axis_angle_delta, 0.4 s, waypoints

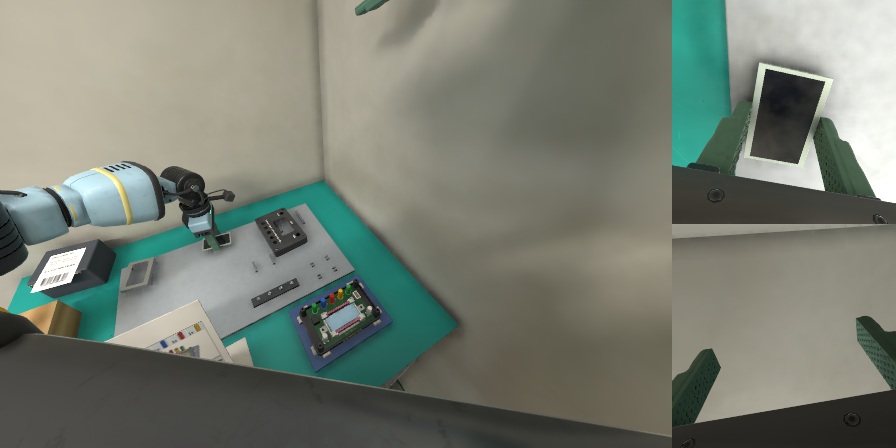R 632 54 1461, 76 56 -33, -17 -33 -93, 110. L 523 439 892, 0 0 -100, -88 -48 0, 51. Base. Camera 127 11 1418, 69 9 -71, 14 -99 0

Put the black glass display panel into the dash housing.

right position: 0.0 0.0 0.0; rotation: -0.44 0.90 0.08 0.1
left position: -0.2 -0.3 4.5; rotation: -0.55 0.81 -0.21 0.1; gripper: 4.1
base: 0.0 0.0 0.0
